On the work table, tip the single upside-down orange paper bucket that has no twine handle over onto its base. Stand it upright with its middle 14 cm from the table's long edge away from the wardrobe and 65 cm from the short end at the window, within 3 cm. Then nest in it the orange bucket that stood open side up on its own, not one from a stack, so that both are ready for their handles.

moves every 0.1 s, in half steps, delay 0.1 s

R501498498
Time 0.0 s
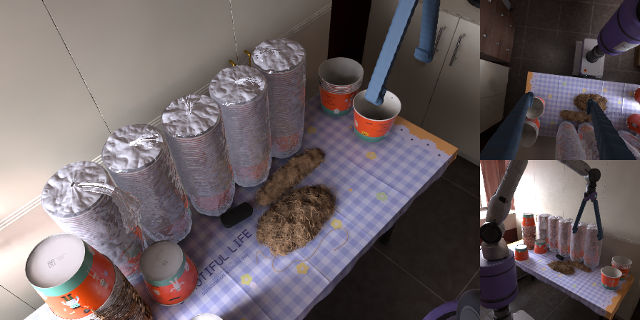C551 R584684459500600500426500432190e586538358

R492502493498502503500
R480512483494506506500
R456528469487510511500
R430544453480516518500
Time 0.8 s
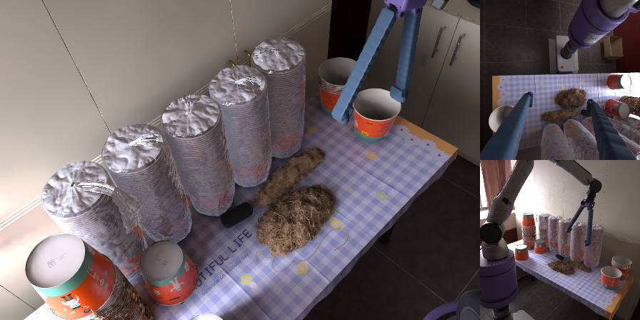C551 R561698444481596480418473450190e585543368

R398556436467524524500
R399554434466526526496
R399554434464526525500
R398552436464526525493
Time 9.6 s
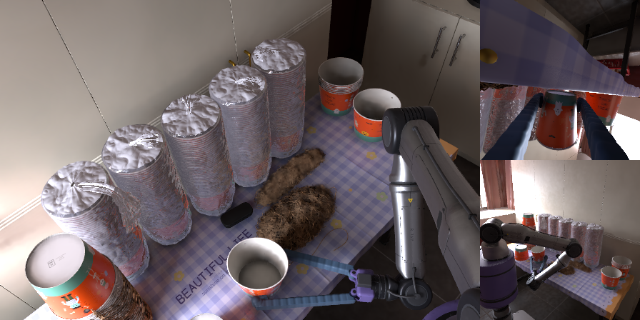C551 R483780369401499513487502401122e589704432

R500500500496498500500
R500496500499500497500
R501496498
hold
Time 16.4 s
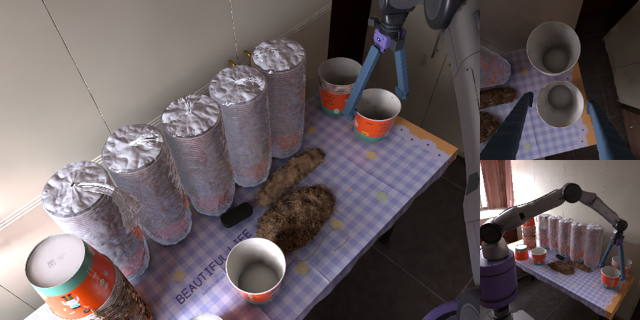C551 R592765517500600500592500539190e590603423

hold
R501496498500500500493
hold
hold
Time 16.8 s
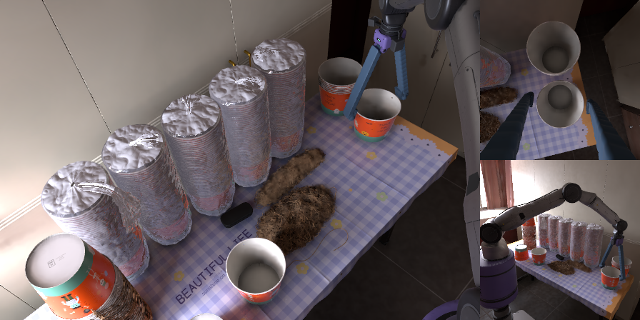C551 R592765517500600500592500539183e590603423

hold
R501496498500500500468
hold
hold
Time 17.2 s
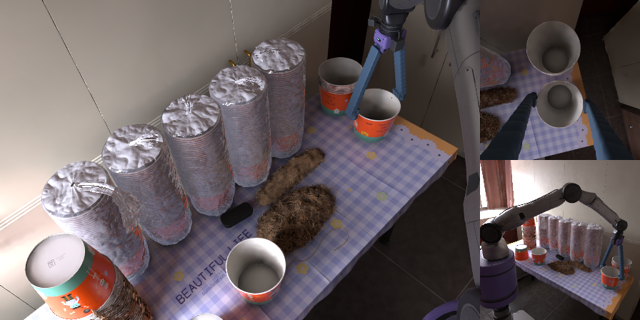C551 R592765517500600500592499539166e590603423

hold
hold
hold
hold
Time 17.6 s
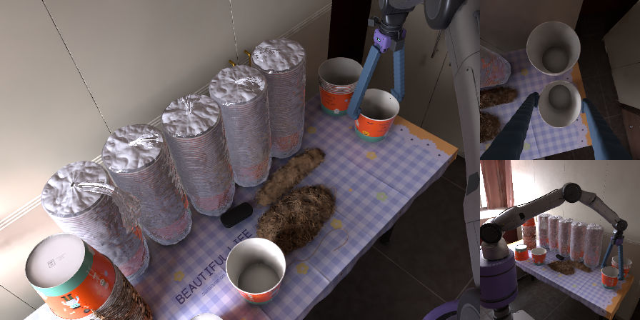C551 R592765517501600500592499539154e590603423

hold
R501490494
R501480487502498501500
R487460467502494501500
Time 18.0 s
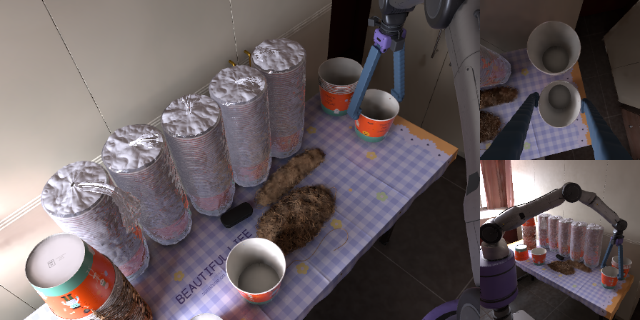C551 R592764516501600500592499539152e590603423

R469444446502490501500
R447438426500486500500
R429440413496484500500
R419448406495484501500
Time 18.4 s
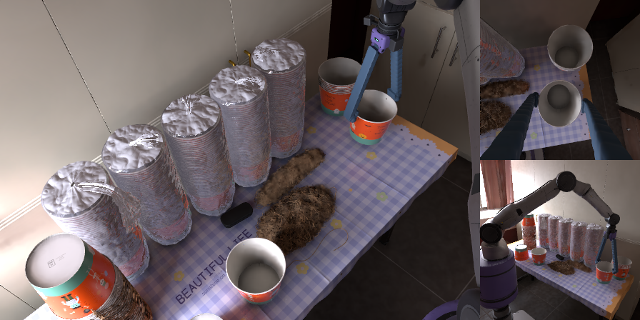C551 R584753504500600503589499546155e586587414

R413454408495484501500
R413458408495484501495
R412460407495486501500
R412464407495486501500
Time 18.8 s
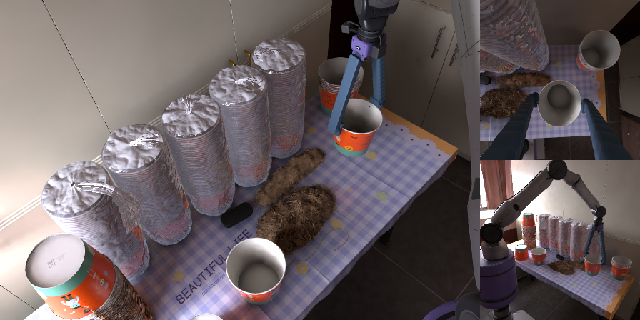C551 R566744484501600502582498557156e576570401

R413464405495486501500
R414466406495484501500
R416466403495484501500
R416466400496486502500
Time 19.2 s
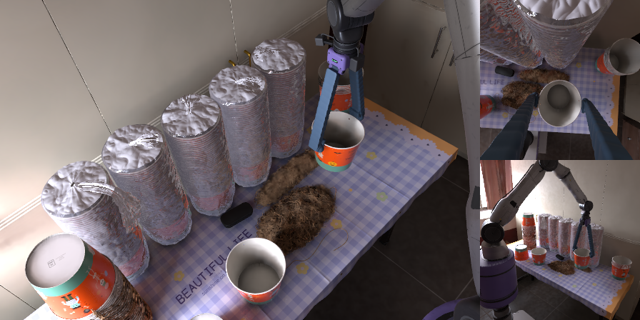C551 R547737464501600501576498566153e566558387

R416466400496486502500
R418468399493484503500
R420470400493484503500
R419470397496486502500
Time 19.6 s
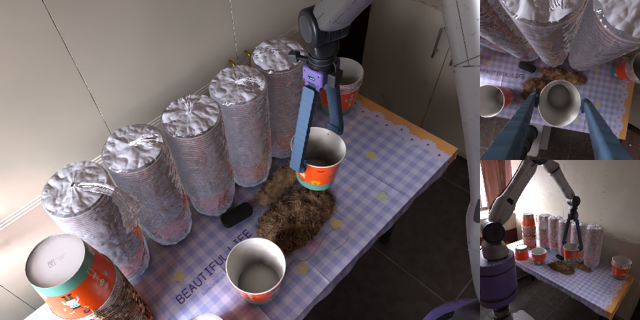C551 R530731442501600501568498574152e558549372

R422470394496486502500
R424470393496484502500
R426472394493482503500
R429476394493482503500
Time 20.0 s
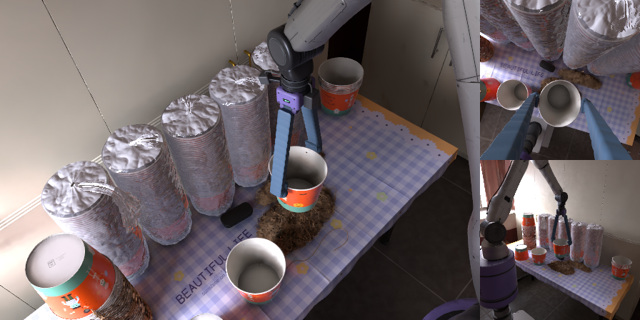C551 R513725420501600502559498581151e551541356

R438480402493486503500
R454484425495490504500
R471490452495492504500
R487494478
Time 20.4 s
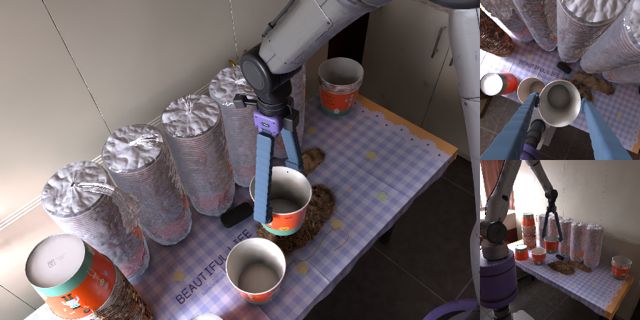C551 R501722400501600501550498587151e548536342

hold
R499498502
R500498500
R499498497
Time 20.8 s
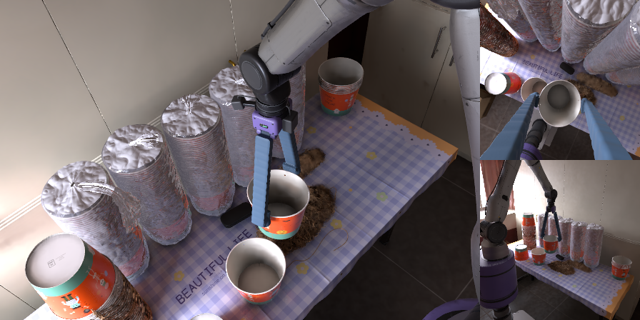C551 R500722400500600500550500587151e548537342

R494496487500498500500
R485494475500496500500
R469492451500492500500
R455494431497488501500
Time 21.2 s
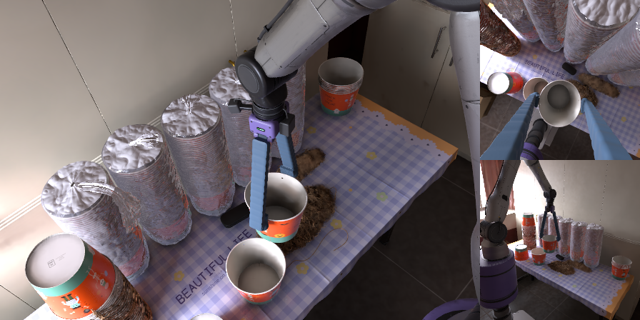C551 R498721396500600500548500588151e547536341

R448498417497486501500
R442504414497486501500
R444516415498484503500
R451534423498484503500
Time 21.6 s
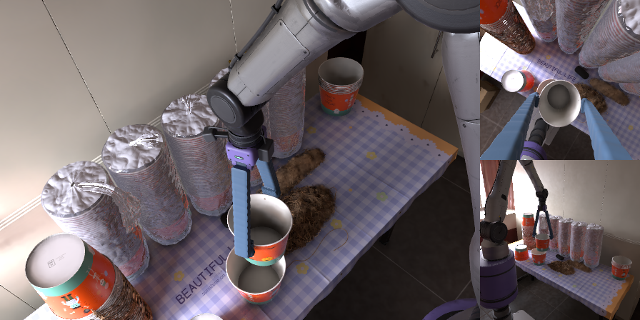C551 R485723376501600500537500593151e540536332

R467564447496486502500
R482590472496490502500
R492602490
R499598495498498503500
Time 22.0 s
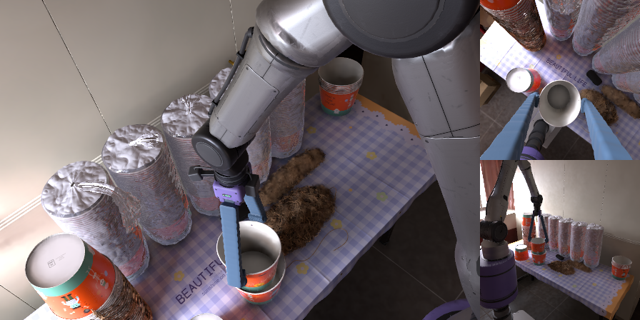C551 R480738369501600499530500595151e530540334

R500584496
R501568498
R503548499
R501530498
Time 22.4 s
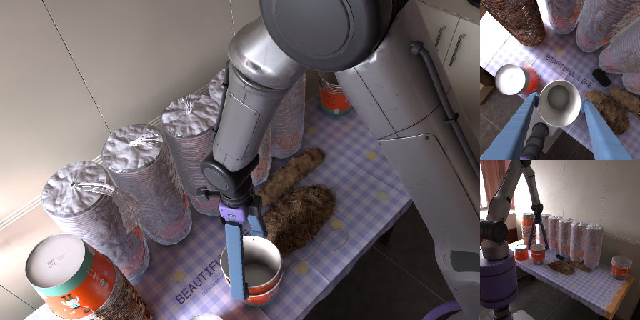C551 R480755368501600499530501596151e518550343

R501516498
R501508498502500501504
hold
R501498498500500500534
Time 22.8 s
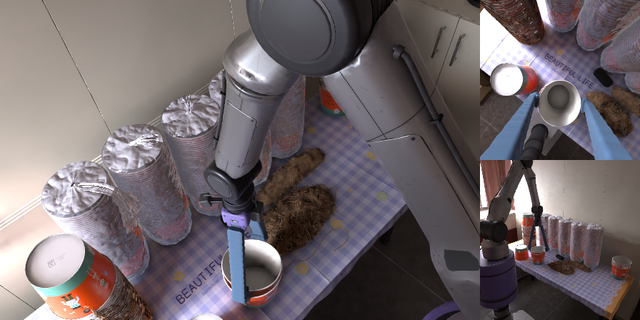C551 R480759368500600499530501596155e514553345

hold
hold
hold
hold
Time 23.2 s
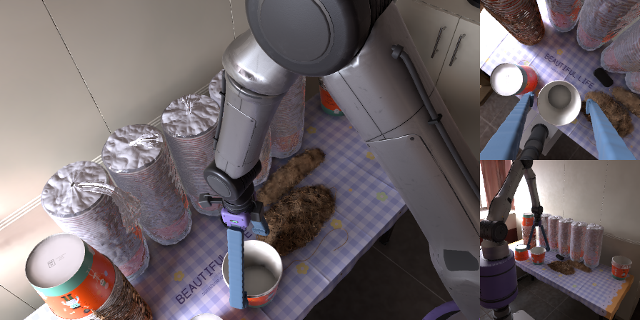C551 R480759368500600499530501596186e514553345

hold
R500484500502500501500
R502464501
R504426500
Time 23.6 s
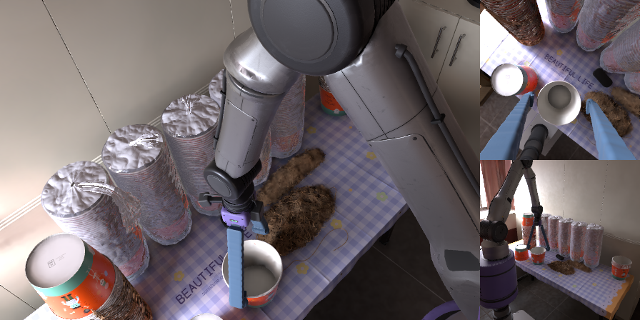C551 R480757369500600500530500596186e515553345

R503396499
R504404498501500498500
R501432498
R498468499
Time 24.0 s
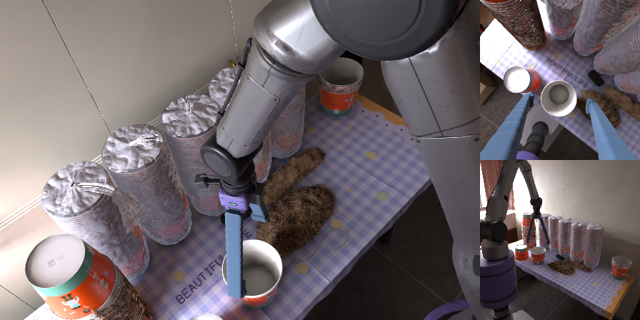C551 R481739368499600501530500596186e528542336

R500488500
hold
hold
hold
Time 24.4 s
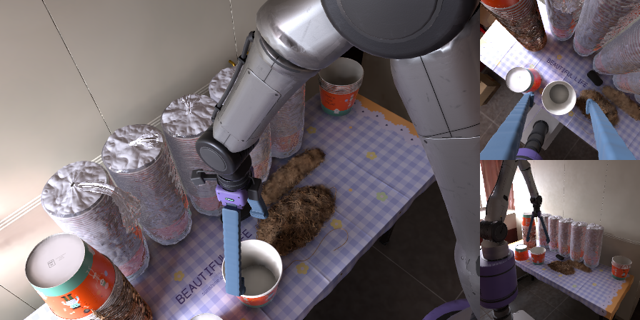C551 R480737368500600500530500596186e530540334

hold
hold
hold
hold
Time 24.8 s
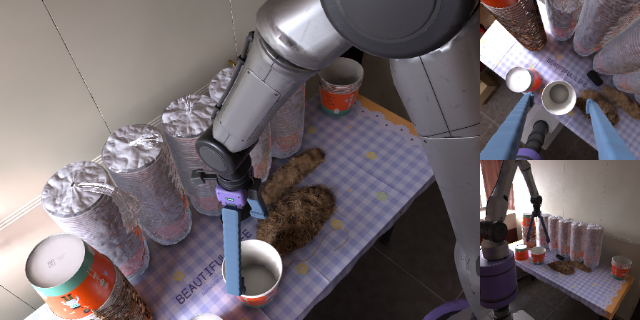C551 R480737368500600500530500596186e530541334

hold
hold
hold
hold
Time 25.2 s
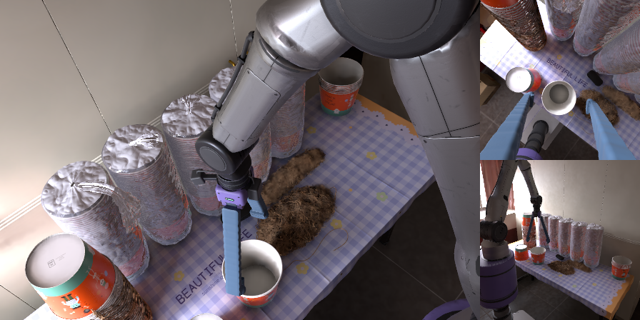C551 R480737368500600500530500596186e530541334

done
